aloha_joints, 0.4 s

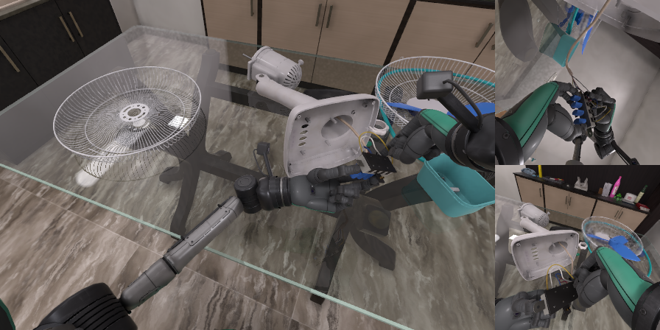R joints 88 72 -90 134 43 -63 101, 471 -158 204, 16 38 -91, 95 -32 3, 0, tips 21 44 80, 17 46 124, 6 44 74, -10 40 66, -22 39 60. L joints 18 8 -34 83 124 -55 58, 430 -118 191, -13 -63 77, -33 76 56, 46, tips 12 -18 124, 26 -89 125, 5 -69 122, -10 -43 56, -22 -41 51. Torso joints 255. Camera 128 16 543, 62 14 -77, 20 -98 -2
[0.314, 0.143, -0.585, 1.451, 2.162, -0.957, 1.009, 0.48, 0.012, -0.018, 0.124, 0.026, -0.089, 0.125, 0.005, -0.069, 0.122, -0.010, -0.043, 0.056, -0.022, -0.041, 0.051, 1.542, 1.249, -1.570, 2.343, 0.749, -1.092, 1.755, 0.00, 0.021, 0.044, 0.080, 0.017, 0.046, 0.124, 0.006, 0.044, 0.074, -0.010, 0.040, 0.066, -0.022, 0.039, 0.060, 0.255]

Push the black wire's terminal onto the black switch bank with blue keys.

[0.320, 0.136, -0.584, 1.450, 2.164, -0.962, 1.002, 0.33, 0.018, -0.054, 0.112, 0.021, -0.057, 0.120, 0.006, -0.062, 0.120, -0.010, -0.043, 0.056, -0.022, -0.041, 0.051, 1.622, 1.247, -1.599, 2.161, 1.227, -0.952, 1.402, 0.00, 0.021, 0.044, 0.080, 0.016, 0.050, 0.124, 0.006, 0.044, 0.075, -0.010, 0.040, 0.067, -0.022, 0.039, 0.060, 0.255]
